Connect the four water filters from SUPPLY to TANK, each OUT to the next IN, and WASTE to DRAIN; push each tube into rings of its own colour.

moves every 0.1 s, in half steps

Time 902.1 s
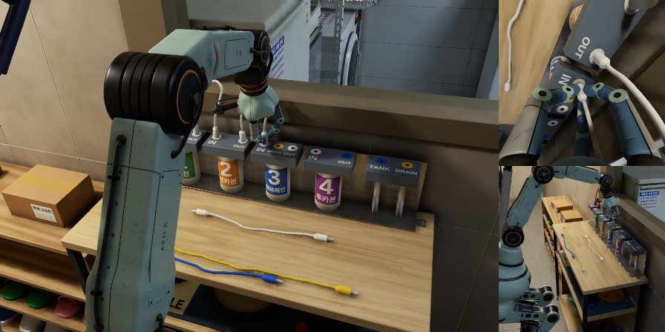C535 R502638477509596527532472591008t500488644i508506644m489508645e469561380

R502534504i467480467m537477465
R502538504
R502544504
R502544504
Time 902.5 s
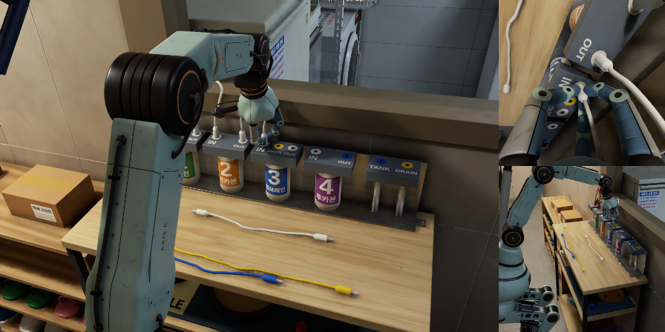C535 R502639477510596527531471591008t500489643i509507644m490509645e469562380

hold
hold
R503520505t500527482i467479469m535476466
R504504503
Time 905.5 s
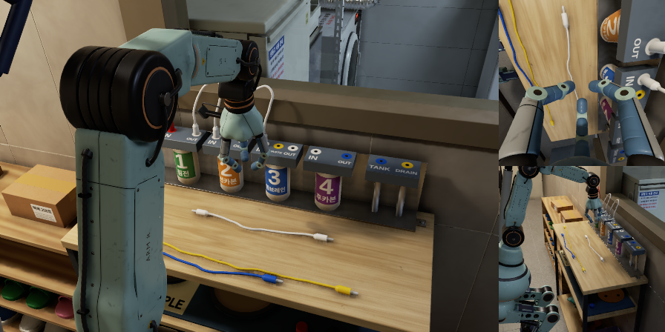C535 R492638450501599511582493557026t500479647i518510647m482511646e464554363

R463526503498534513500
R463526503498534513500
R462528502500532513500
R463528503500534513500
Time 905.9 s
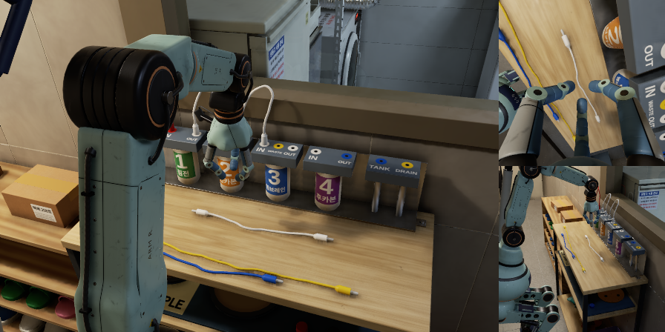C535 R482645450494599510595503531026t500479647i518510647m482511646e464554365

R463526503499534514500
R463528503499532514500
R464528501499532512500
R462528502499534512500
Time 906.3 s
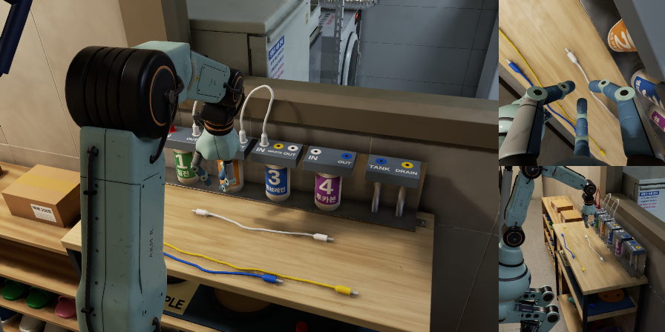C535 R474651451487599511599512505026t500479647i518510647m482511646e464554366

R463526503499534514500
R463530503499534514500
R471540506500532513500
R480550508501528511500
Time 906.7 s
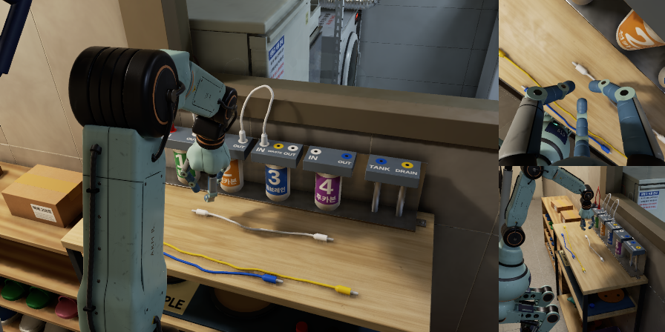C535 R467659452481597515595522480026t500479647i518510647m482511646e464555368

R492554511502522508500
R499550512503514505500
R502532508502508504500
R502516504501504502500
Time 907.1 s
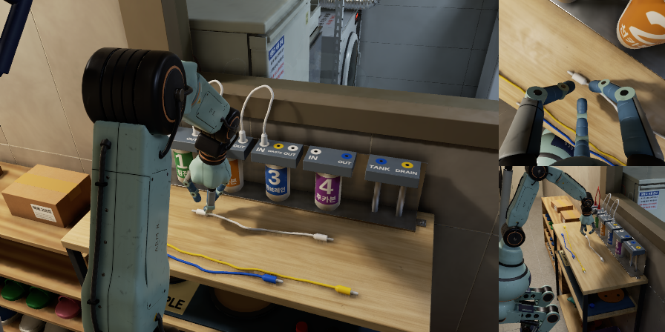C535 R466668454479596518592526471026t500479647i518510647m482511646e465558373

R501506502
hold
hold
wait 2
R496518505496498502500
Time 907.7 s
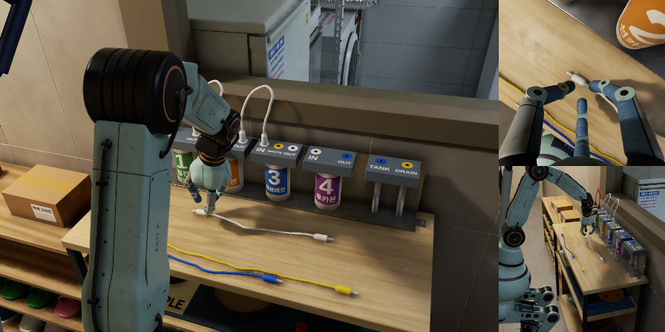C535 R466669454479596518592526471026t500479647i518510647m482511646e465558373

R490534512496496505500
R492532511
R496524505499500503500
R499516498
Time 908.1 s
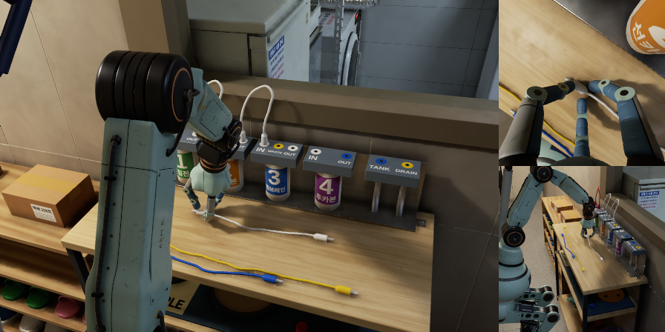C535 R465675456476596515592528472026t500479647i518510647m482511646e466561379

R500512500
R500508500
R498506501
R496506502
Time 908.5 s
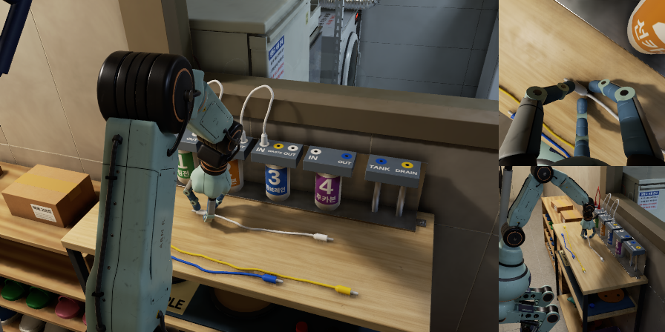C535 R464676456476596516592528472026t500480646i518510647m482511646e466561380

R494506501
R492506502
R492506502t500498501
Rt500497501
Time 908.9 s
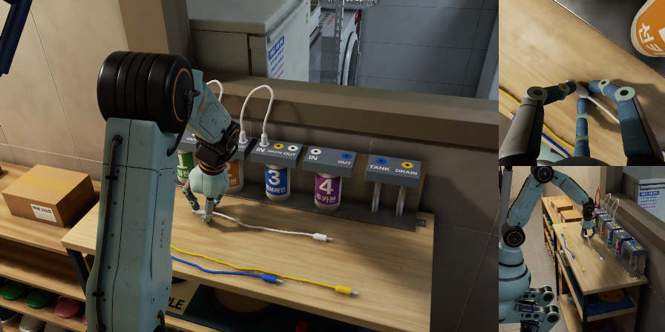C535 R463676456475596516592528472024t500481646i518510647m482511646e466561380

Rt500496501
hold
hold
Rt500496501i498499499
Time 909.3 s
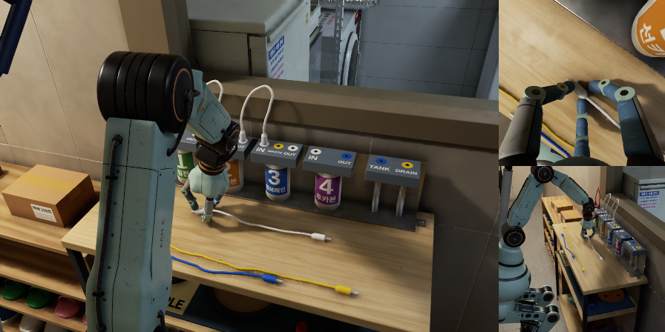C535 R463676456475596516592528472026t500479646i518510647m482511646e466561380

R497504499t500498501i495497500m504498500
R496504500
R494502501i496498500m504497500
Ri495497500m504497500
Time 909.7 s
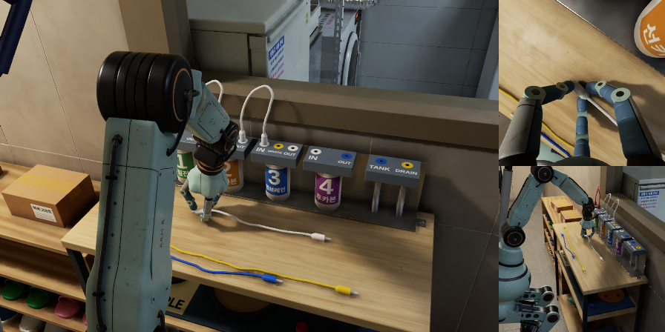C535 R462677456476596515592528472021t500478646i514508647m485509647e466561380

Ri495497500m504497500
R498498501t500504499i494497497m505497498
R498490501t500514494i485492490m514492491
R500484500t500521490i477487482m523487483
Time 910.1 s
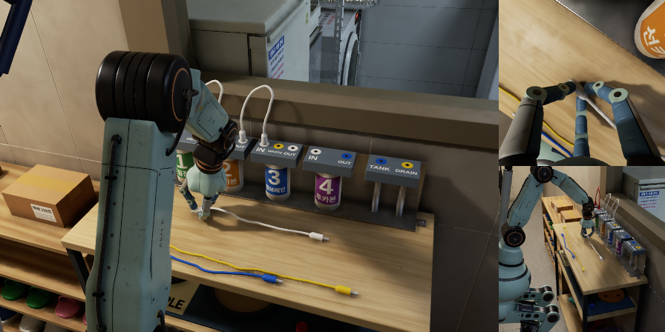C535 R462675456476596515592528472013t500483645i511505646m487506646e466561380

R500476500t500518490i475487481m525487481
R500472500t500514493m525489483
R500480500
R500490500i475489482
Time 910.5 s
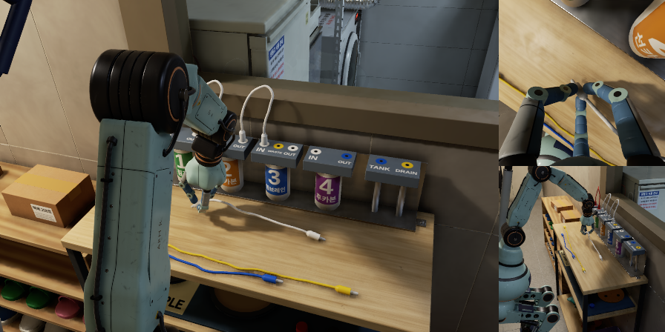C535 R462671456476596515592528472011t500484644i511504645m488505645e465560377

Rm525490483
hold
hold
R511484494497500490500
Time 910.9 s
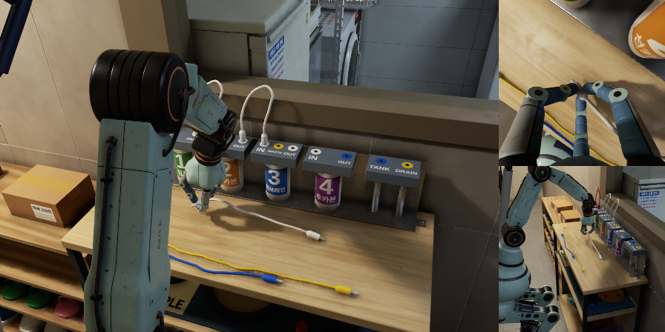C535 R463670456477596515592527471011t500485644i511504645m488505645e465560377

R521466489497500481500i474490482m525491483
R530448484495500473500
R539436480494500467500
R542430478493500465500
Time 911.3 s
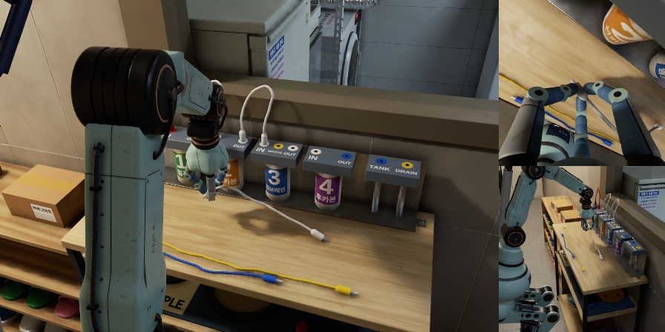C535 R470658452497599512596506471011t500485644i511505645m488506645e463556370

R542430476492500463500
R544430477492502463500t500512494i474491482m526491483
R542432478492502463500
R545434478494500463500
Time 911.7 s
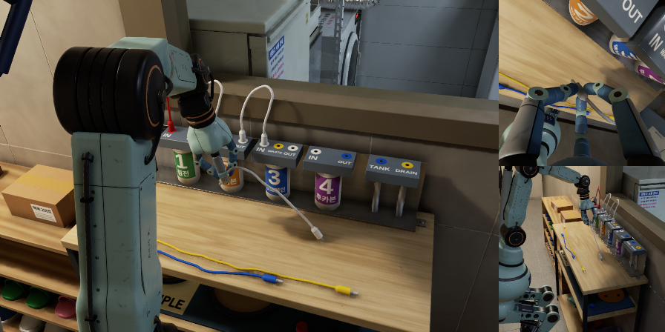C535 R481643447524597506593479471011t500485644i511505645m488506645e462553362

R546438480494500463500
R551446480492502463500
R557456484491502462500
R564470489491500462500t500511494i473491481m527492482
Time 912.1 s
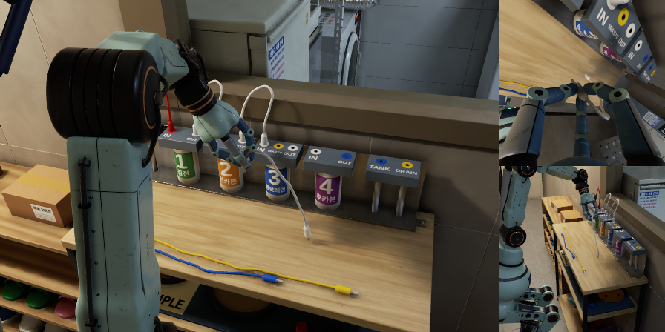C535 R494632443550587502584453472011t500485644i511505645m488506645e461552359

R569484498492498463500
R575492513494492467500
R576498528494484471500
R558502546496474480500
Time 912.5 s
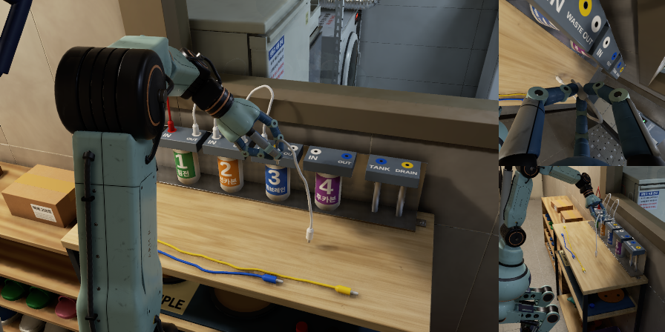C535 R510630447568574503573434481011t500485644i511505645m488506645e462553363

R542502559499468489500
R529502564500464496500t500510496i473491482m527492483
R524502562499462498500
R516506552500462500500
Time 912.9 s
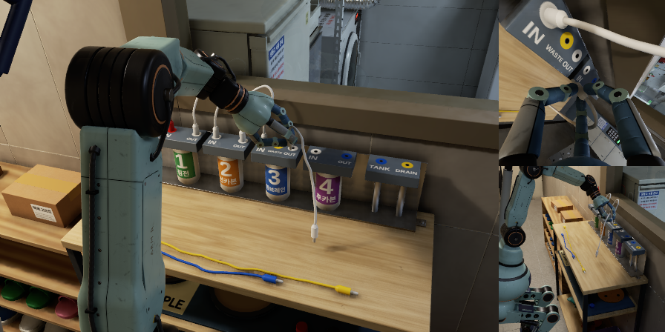C535 R516630460567572519573432499011t500485644i511505645m488506645e463555367

R511510542500462500500t500510495i473491481m528492482
R507510535500464500500
R504510529500466500500
R504508525501472502500t500509495i473492481
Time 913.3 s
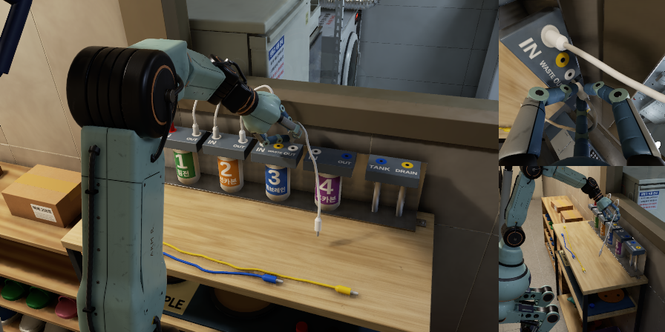C535 R518632469559572537570432520011t500485644i511505645m488506645e463555367

R505506518501480502500
R503504510500488500500m527493482
R500502504500492500500i472492481
Rt500508496m528493482
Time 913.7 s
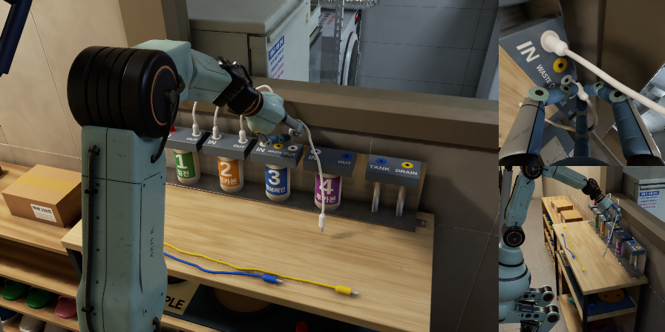C535 R518633471555572542569432526011t500485644i511506645m488507645e464555367

hold
hold
hold
hold
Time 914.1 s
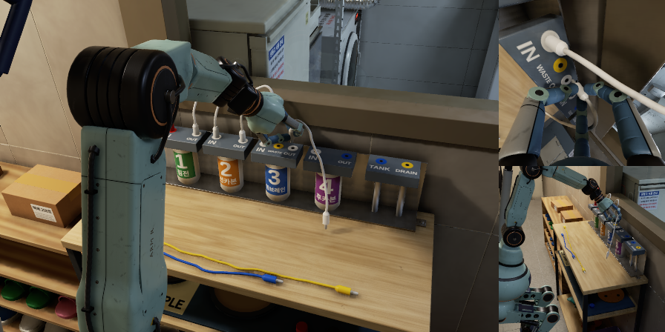C535 R518633471555572542569432526011t500485644i511506645m488507645e464555366

R501502502493500499500
R503504501487500500500t500507497
R503504501482500500500
R501502502482500500500
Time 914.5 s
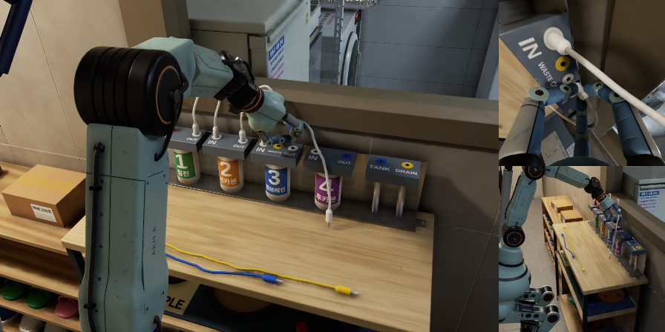C535 R518634471555576535569435533011t500485644i511506645m488507645e464556369

R501504502482500500500i472492481
R500504500483500502500
R500506500489500501500
R500510500t500515492i475486482m525486483
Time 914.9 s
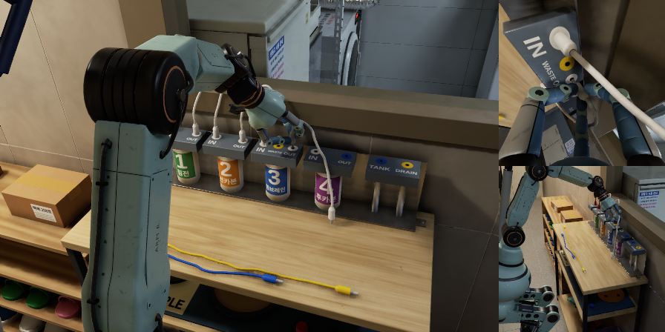C535 R518635471554579527569439539011t500485644i511506645m488507645e465558373

R500514500
R500518500
R500520500
R501524502
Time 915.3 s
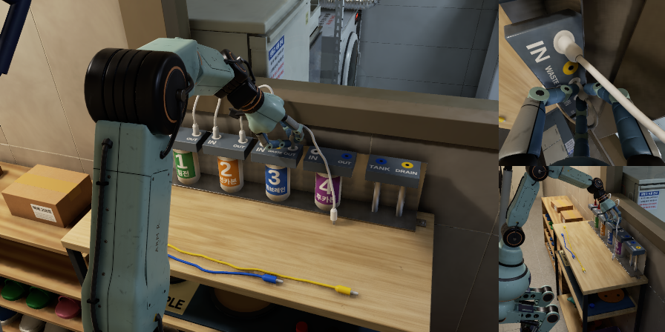C535 R518638471555579528569439539010t500487643i511506645m488506645e465558374

R503520501
hold
hold
R501510502m525486483
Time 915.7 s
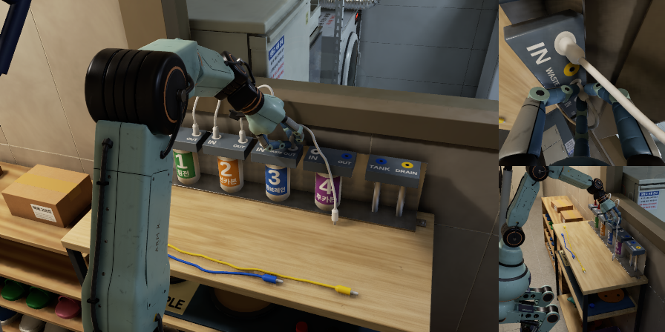C535 R518638471555579528569439539010t500487643i511506645m488507645e466558374

R503508501t500508496i482490488m518490488
R503506501497494506500t500500501i496498497m506497497
R503504501494488510500t500494503i505503501m496503501
R504504500490482512500t500493503i507504501m495504501
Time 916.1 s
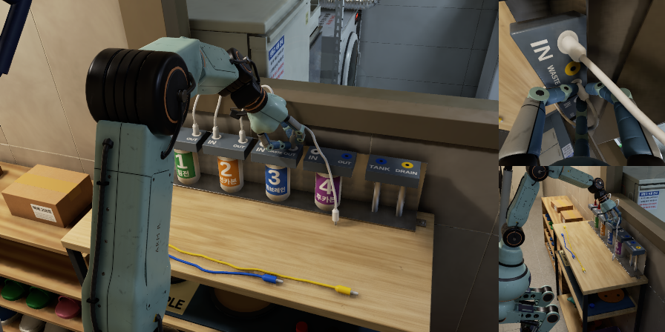C535 R518638471549582528569443545016t500484645i513508646m485508646e466558374

R506500499488478515500t500493503i507504501
R504496500488476515500t500497501i504502500
R504496500490476515500i501500500
R504496500489476517500t500501500
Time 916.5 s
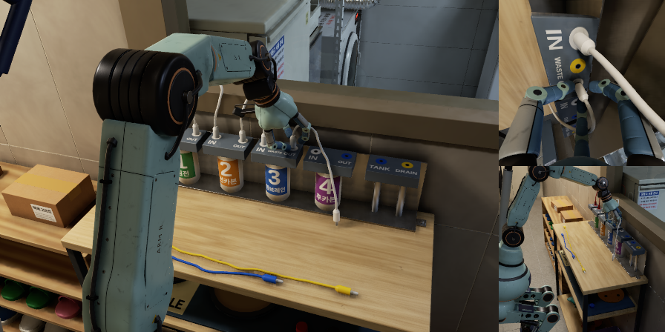C535 R519638471534590528565456561025t500479647i518510646m482510646e468559374

R504494500490476515500
R504496503492480511500
R503498501493486508500
hold
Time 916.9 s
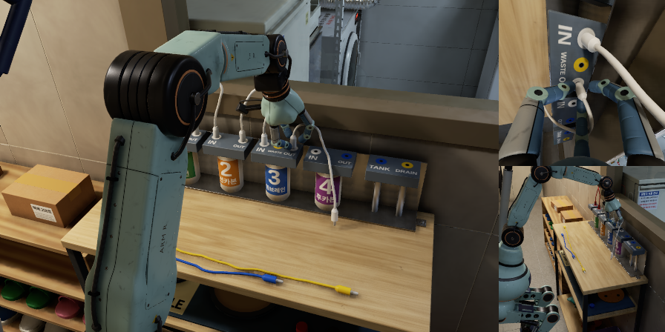C535 R519637471523594526560465572024t500480647i518510646m483510646e470560376

R500498500499498503500
Rm500501501
hold
hold
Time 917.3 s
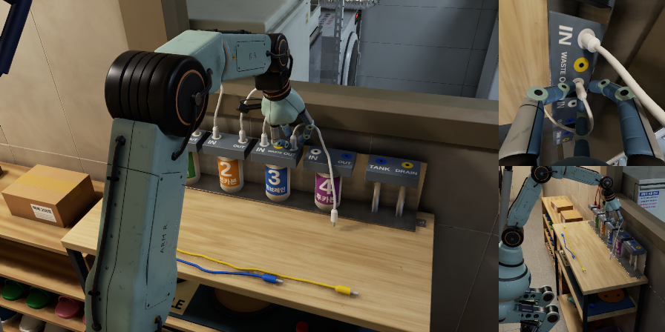C535 R519637471522594527560465572024t500480647i518510646m483510647e471560377

hold
hold
Rt500506500i496498500m505497500
hold
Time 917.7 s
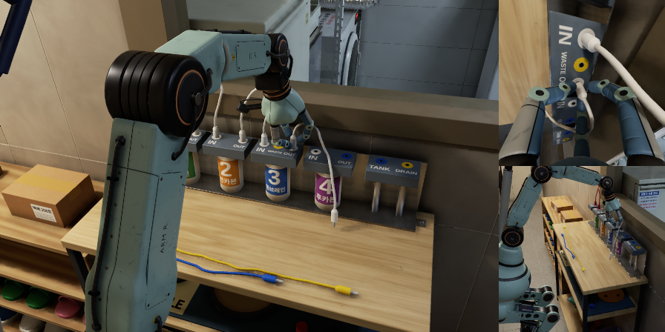C535 R519637471522594527560465572019t500483647i516509647m485508647e471560377

Rt500506499i496498500m506497499
Rt500501499i496498500m504498499
Ri496498500m501499499
Rt500502499i499499499m503498498
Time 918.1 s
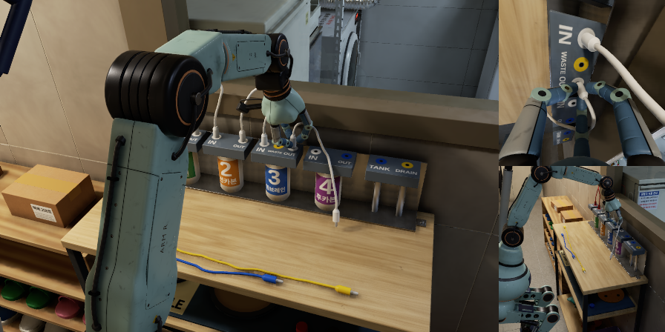C535 R519637471522594527560465572014t500485646i513507647m487507647e471560377

R500500500t500517491i481489487m521488486
Rt500527483i470483474m533482473
Rt500527483i469483474m533482472
Rm532482473
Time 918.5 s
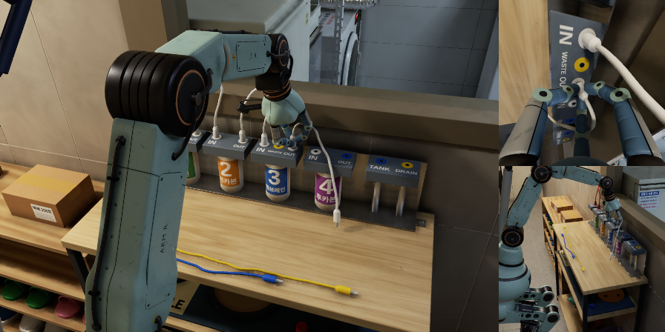C535 R519637471522594526560466572009t500488645i511506645m489506646e471560377

R501498502
Rt500528481i467481470m535480468
R501500502t500531478i464480465m538478462
R501502502t500534474i461478459m540477456
R501504502m540477457
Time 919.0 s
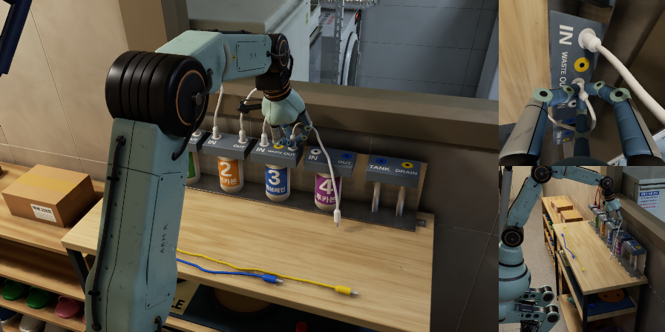C535 R519637471522594526560466572008t500489645i511506645m489506646e471560377

R501504502i461478460
hold
hold
R501510502t500532476i462478461m540477458
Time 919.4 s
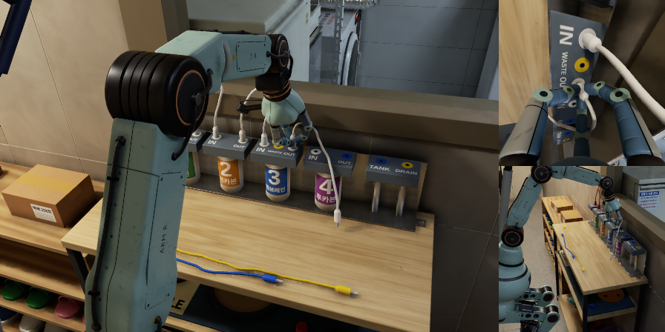C535 R519637471522594526560466572008t500489644i511506645m489506646e471560377

R501516502t500531477i462479463m539478460
R502522504t500530478i463479464m539478461
R502526504t500529479i463479465m538478462
R502532504
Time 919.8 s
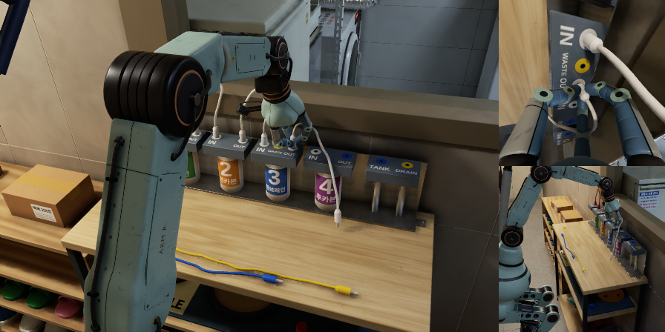C535 R519638471523593527560464572008t500490643i511507645m490508646e471560377

R503536505t500528480i464479466m537477463
R505542504
R505546504
hold
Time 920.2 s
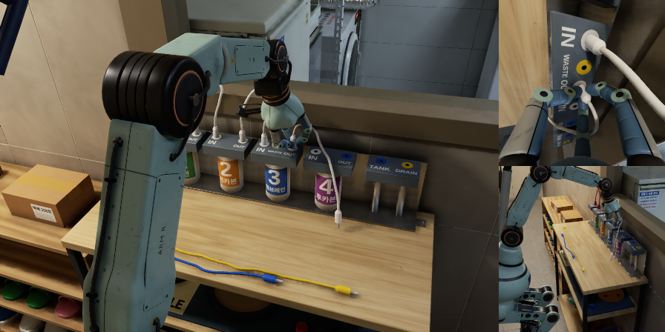C535 R519639471523593528560464572008t500492642i511508645m490509646e471560377

R505542506t500525483i465478467m537476464
hold
hold
R506546508
R506550508
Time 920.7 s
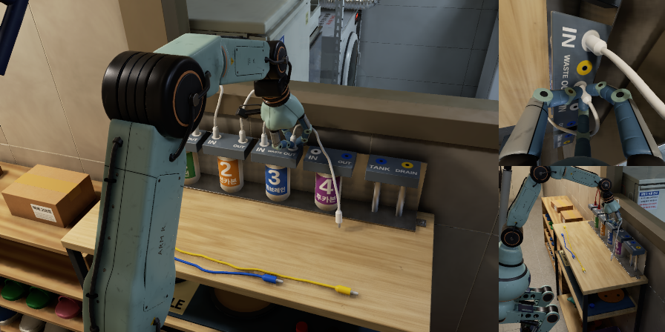C535 R519639471523593528560463572007t500493641i511509645m490510646e470560377

R506550508
Rt500522486
hold
hold
